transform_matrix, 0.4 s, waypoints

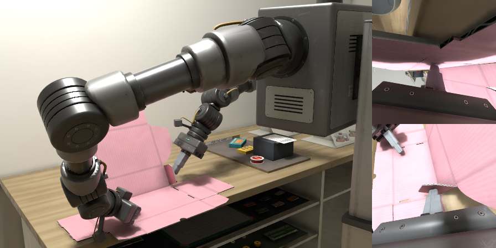R 494 98 61, 17 61 -77, 98 -16 9, 0. L 428 315 17, 27 -81 -52, 96 17 24, 0. Base. Camera -383 914 492, 69 -69 -23, -71 -70 -3
right matrix: 0.067 0.983 0.173 0.494 0.777 -0.160 0.608 0.098 0.625 0.093 -0.775 0.061; gripper: 0.000
left matrix: 0.103 0.956 0.274 0.428 0.558 0.172 -0.812 0.315 -0.824 0.236 -0.516 0.017; gripper: 0.000
base: 0.000 0.000 0.000

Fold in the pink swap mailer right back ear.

right matrix: 0.037 0.967 0.253 0.520 0.881 -0.151 0.448 0.140 0.472 0.206 -0.857 0.042
left matrix: 0.081 0.963 0.259 0.425 0.580 0.166 -0.797 0.316 -0.810 0.215 -0.545 0.003
